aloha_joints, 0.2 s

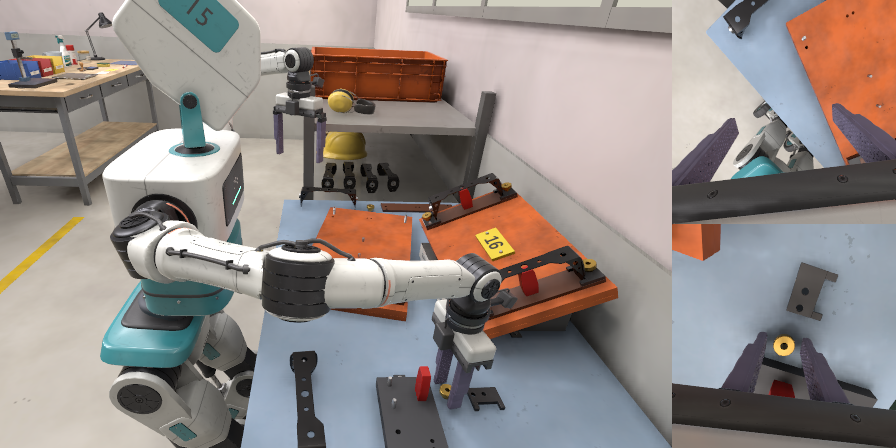R joints 104 36 -119 65 -71 77 13, 580 -306 869, 0 0 -100, 20 -98 0, 46. L joints 11 119 24 122 134 -101 100, 270 330 1109, 0 0 -100, 87 -50 0, 128. Torso joints 314. Base. Camera 328 -824 1497, 5 88 -47, 100 -3 4
[0.195, 2.080, 0.420, 2.130, 2.343, -1.760, 1.745, 1.00, 1.811, 0.628, -2.069, 1.143, -1.241, 1.340, 0.227, 0.36, 0.314, 0.000, 0.000, 0.000]

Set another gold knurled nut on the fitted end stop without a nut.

[0.195, 2.079, 0.420, 2.130, 2.343, -1.761, 1.745, 1.00, 1.812, 0.628, -2.069, 1.144, -1.242, 1.339, 0.228, 0.05, 0.314, 0.000, 0.000, 0.000]
